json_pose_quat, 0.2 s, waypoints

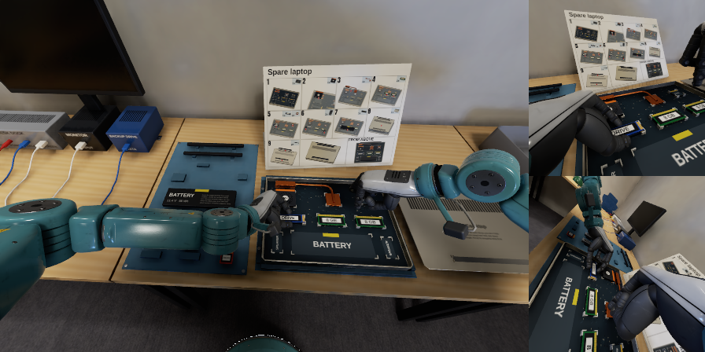R 457 -207 97, 7 12 -99, 50 86 14, 0, tips 21 44 81, 17 48 124, 6 43 75. L 457 -46 24, 2 -64 -77, -100 0 -2, 11, tips 16 -28 124, 15 -64 126, 7 -44 63. Base. Camera 179 3 529, 63 3 -77, 4 -100 0
{"right": {"position": [0.457, -0.207, 0.097], "rotation": [0.018, 0.259, 0.963, 0.068], "gripper": 0.000, "thumb": [0.021, 0.044, 0.081], "index": [0.017, 0.048, 0.124], "middle": [0.006, 0.043, 0.075]}, "left": {"position": [0.457, -0.046, 0.024], "rotation": [0.234, 0.663, -0.666, 0.249], "gripper": 0.011, "thumb": [0.016, -0.028, 0.124], "index": [0.015, -0.064, 0.126], "middle": [0.007, -0.044, 0.063]}, "base": [0.000, 0.000, 0.000]}

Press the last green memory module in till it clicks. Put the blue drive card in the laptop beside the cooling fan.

{"right": {"rotation": [0.016, 0.258, 0.964, 0.067], "index": [0.017, 0.048, 0.125]}, "left": {"position": [0.457, -0.047, 0.025], "rotation": [0.234, 0.665, -0.663, 0.251], "gripper": 0.020, "thumb": [0.015, -0.021, 0.124], "index": [0.015, -0.069, 0.126], "middle": [0.007, -0.043, 0.072]}}
